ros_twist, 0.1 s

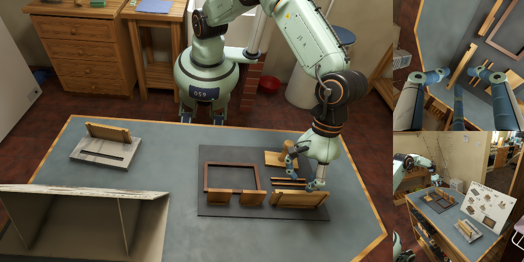R 594 298 128, 28 1 -96, -96 -3 -28, 40, tips 0 -28 147, 24 14 146, -24 14 147. Base. Camera 944 25 655, -68 -4 -73, -9 100 3

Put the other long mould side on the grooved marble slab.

twist: {linear: {x: 0.006, y: 0.011, z: -0.017}, angular: {x: -0.02, y: 0.01, z: 0.07}}
gripper: {position: 0.040}
thumb: {thumb_x: 0.000, thumb_y: 0.000, thumb_z: 0.000}
index: {index_x: 0.000, index_y: 0.000, index_z: 0.000}
middle: {middle_x: 0.000, middle_y: 0.000, middle_z: 0.000}
cmd_vel: {linear: {x: 0.000, y: 0.000}, angular: {z: 0.00}}
